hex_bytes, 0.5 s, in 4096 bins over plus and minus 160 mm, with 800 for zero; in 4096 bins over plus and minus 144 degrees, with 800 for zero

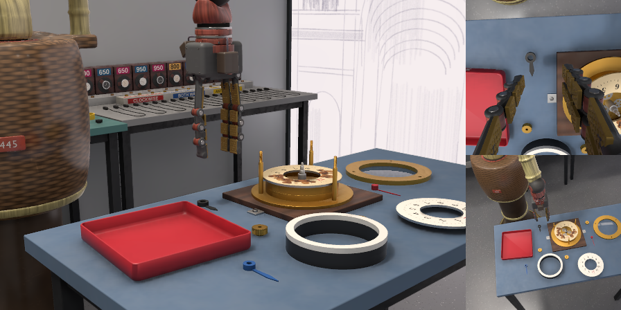R -32 221 1017, 1 100 0, 76 0 65, 52. Camera 334, 0 23 97, 100 1 0

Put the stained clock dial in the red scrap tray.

5D0CA86EC8008008009A8
